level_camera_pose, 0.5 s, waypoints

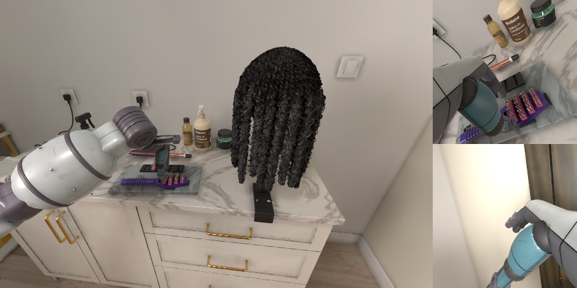R 582 -70 119, 20 58 79, 90 -42 8, 119, tips 21 -14 152, 30 130 154, 6 130 155. L -191 406 547, 0 100 1, 7 1 -100, 25, tips 22 -26 153, 22 -90 155, 9 -54 92. Base. Head 6 29. Camera 484, 0 48 88, 100 0 0
R646482280520558579590458508119t500500500i500500500m500500500 L452601387500600501507501400025t500500500i500500500m500500500 B500500500 E500500

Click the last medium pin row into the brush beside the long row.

L452601387500600501507501400002t500483500i502514500
